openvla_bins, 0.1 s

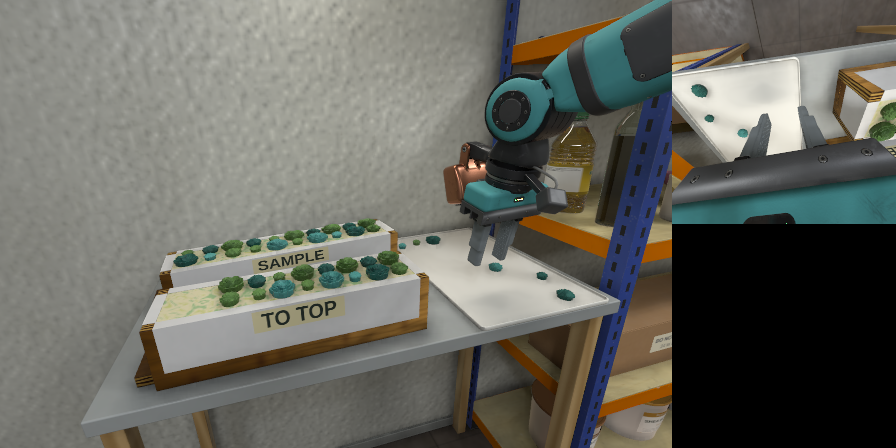R 243 48 523, -2 88 48, -94 15 -31, 39. Camera 334, -5 -94 -33

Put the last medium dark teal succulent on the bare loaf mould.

145 133 132 124 137 129 90
